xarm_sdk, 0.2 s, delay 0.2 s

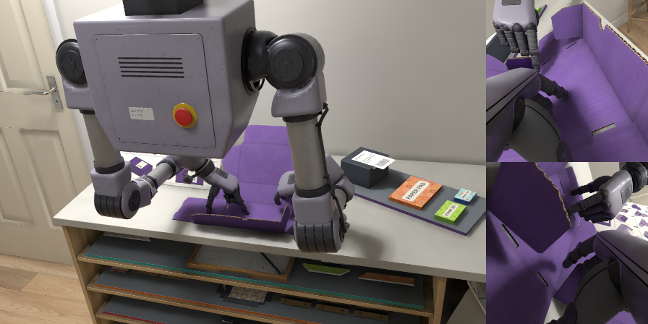R 397 -120 32, 53 3 -85, 0 100 4, 51, tips 15 2 124, 25 92 126, 5 43 74, -11 40 66, -27 37 59. L 345 76 12, -1 0 -100, -18 98 1, 73, tips 15 13 122, 26 -108 124, 5 -44 74, -11 -40 66, -27 -37 60. Base. Camera -794 -418 829, 83 31 -47, 31 -95 -9
right.set_servo_cartesian([397.1, -120.3, 32.3, 177.2, 32.1, 178.2])
right.set_gripper_position(450)
right.move_thumb(14.9, 1.6, 124.4)
right.move_index(24.6, 91.6, 125.9)
right.move_middle(5.0, 43.4, 74.4)
right.move_ring(-11.3, 40.0, 66.1)
right.move_little(-27.0, 37.5, 59.5)
left.set_servo_cartesian([345.0, 76.2, 12.1, 179.7, -0.6, -169.6])
left.set_gripper_position(650)
left.move_thumb(15.1, 12.7, 121.9)
left.move_index(26.2, -107.7, 123.5)
left.move_middle(5.0, -43.6, 74.4)
left.move_ring(-11.3, -40.2, 66.3)
left.move_little(-27.0, -37.5, 59.8)
base.move(0.0, 0.0, 0.0)

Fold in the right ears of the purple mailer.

right.set_servo_cartesian([377.7, -176.4, 34.1, 171.8, 22.1, 175.5])
right.move_thumb(15.0, 1.7, 124.4)
right.move_index(24.5, 91.4, 125.9)
right.move_middle(5.0, 43.8, 74.3)
right.move_ring(-11.3, 39.3, 65.8)
right.move_little(-26.9, 37.5, 58.8)
left.set_servo_cartesian([342.6, 75.0, -0.8, 180.2, -0.6, -170.2])
left.set_gripper_position(522)
left.move_thumb(9.2, 6.5, 122.5)
left.move_index(26.2, -111.7, 120.5)
left.move_middle(5.0, -43.2, 74.5)
left.move_ring(-11.1, -40.2, 66.2)
left.move_little(-26.7, -37.0, 60.1)
base.move(-0.1, 0.0, 0.0)
